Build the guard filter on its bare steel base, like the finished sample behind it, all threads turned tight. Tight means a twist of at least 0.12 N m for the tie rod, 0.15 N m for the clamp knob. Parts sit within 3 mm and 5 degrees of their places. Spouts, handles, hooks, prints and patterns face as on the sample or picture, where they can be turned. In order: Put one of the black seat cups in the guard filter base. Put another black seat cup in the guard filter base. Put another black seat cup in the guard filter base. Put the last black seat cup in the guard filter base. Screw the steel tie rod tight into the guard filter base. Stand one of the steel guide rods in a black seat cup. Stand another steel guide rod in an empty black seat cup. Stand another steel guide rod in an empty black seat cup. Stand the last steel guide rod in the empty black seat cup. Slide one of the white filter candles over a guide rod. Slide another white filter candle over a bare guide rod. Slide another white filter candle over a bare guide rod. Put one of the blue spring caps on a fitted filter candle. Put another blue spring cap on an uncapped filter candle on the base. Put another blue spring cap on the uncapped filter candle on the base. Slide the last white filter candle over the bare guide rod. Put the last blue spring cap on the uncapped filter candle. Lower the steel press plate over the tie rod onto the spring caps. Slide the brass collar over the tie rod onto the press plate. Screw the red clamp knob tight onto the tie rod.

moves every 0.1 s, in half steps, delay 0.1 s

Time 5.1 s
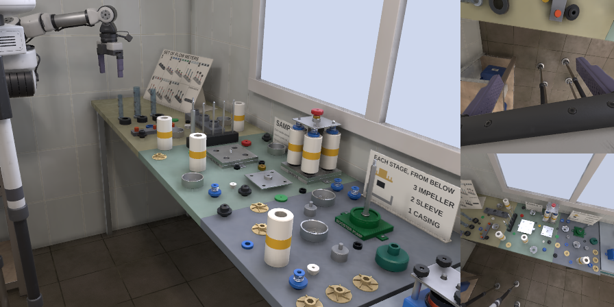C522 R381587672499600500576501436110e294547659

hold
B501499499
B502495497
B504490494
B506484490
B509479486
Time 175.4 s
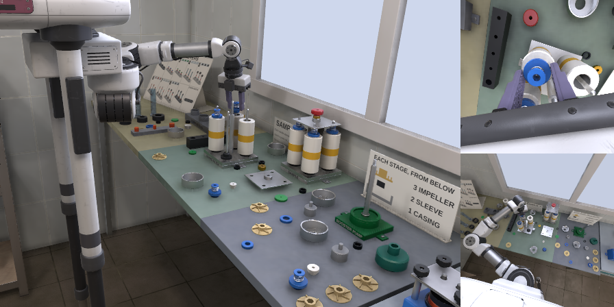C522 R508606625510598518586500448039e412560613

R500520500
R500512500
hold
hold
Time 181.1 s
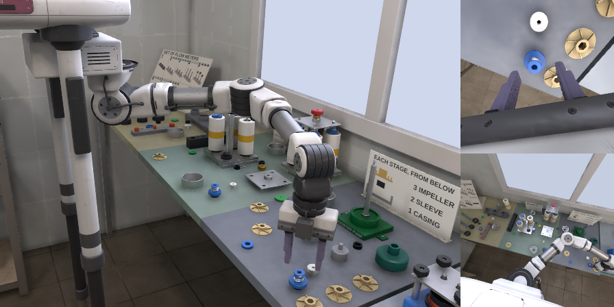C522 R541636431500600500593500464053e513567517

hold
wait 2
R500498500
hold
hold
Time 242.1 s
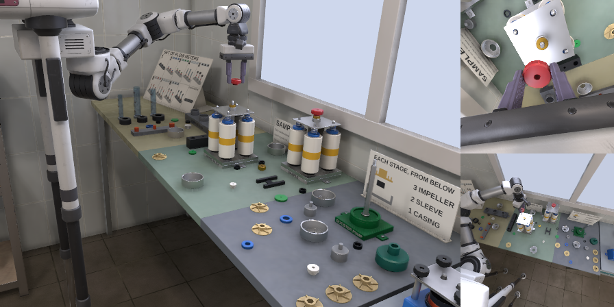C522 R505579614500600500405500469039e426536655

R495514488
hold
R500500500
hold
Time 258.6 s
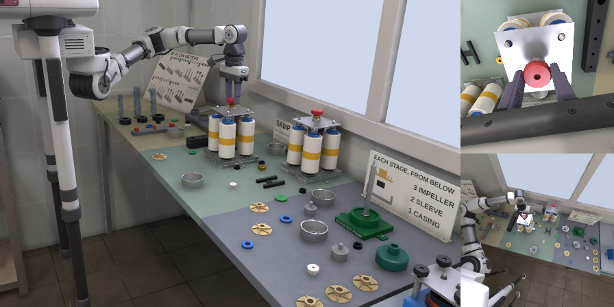C522 R504596611500600500461500592039e430553660

R500502500501612498500e500502500
R500502500501612498500
R500502500500612500500
R501500498500614500500e499502502
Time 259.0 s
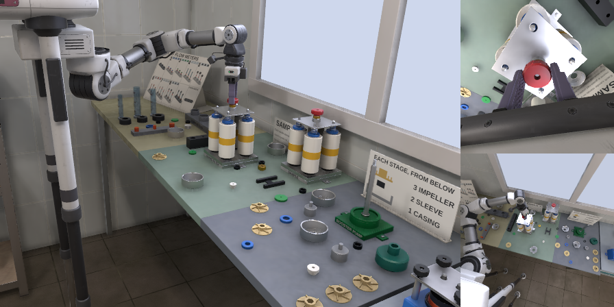C522 R504596611500600500536500593039e431555661

R501500498501612498500e499488497
R501500498501612498500
R500500500501612498500e500500500
R500500500501614498500e496490500
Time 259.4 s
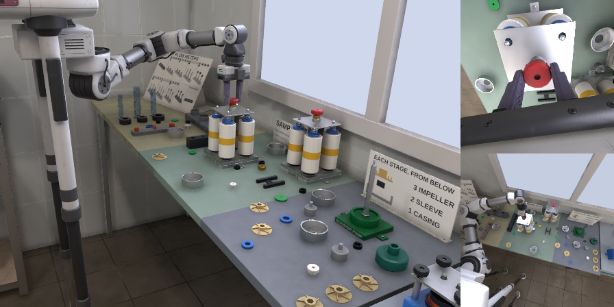C522 R504596611499600500591501542039e431555660

R501500498501612498500
R501500498501612498500e504510500
R501500498499612497500e497498501
R501500498499614497500
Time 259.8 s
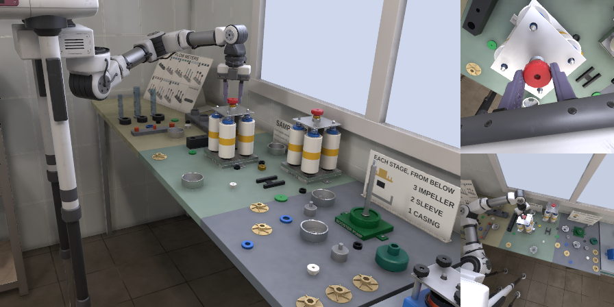C522 R504596611499600500594501466039e431554660

R501500498499612497500
R501500498499612497500e497498501
R501500498499612497500e492492502
R500500500499612497500
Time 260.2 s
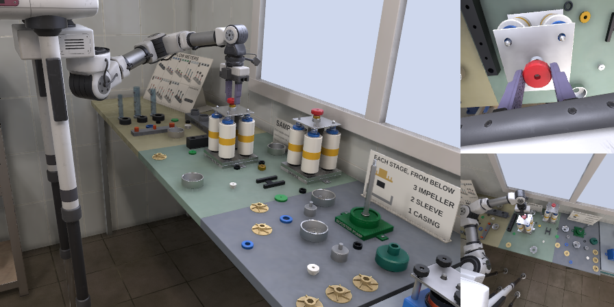C522 R504596611499600500543501410039e431553660

R501500498499612497500
R501500498498606499510
R500500500498570499500
R500500500498530499500
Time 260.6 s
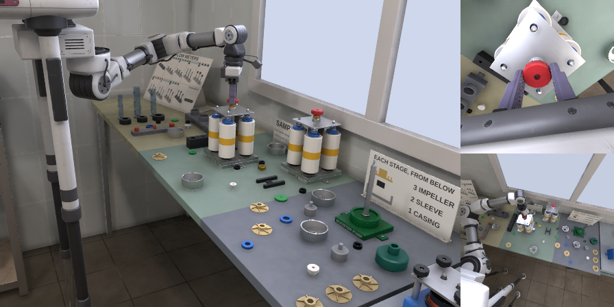C522 R504596611500600501471501404039e432558661

hold
hold
R500500500
hold
hold
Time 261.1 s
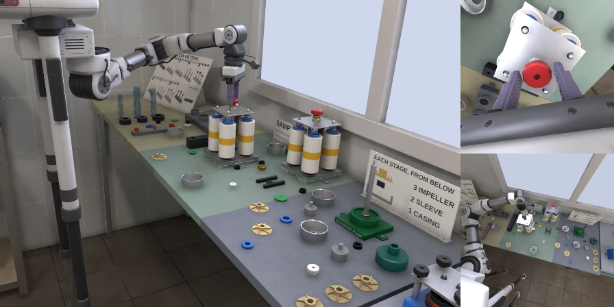C522 R504596611500600500466500406049e432558661

R500500500500456500500
R500500500499410502500
R500500500499384502500
R500500500500384500500
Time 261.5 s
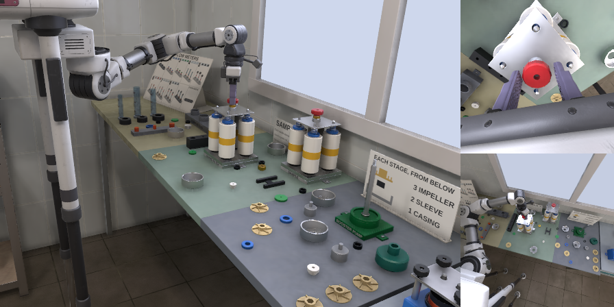C522 R504596611500600500514500401049e431555661

R500500500500384500500
R500498500500384500500
R500498500497384501500
R500500500499384502500e489462491
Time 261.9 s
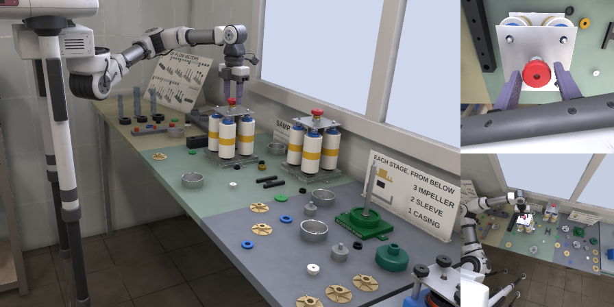C522 R504596611500600500581500441049e429549660

R500500500499384502500
R500500500500384500500e494478494
R500500500500382500500e497498501
R502500501498382499500
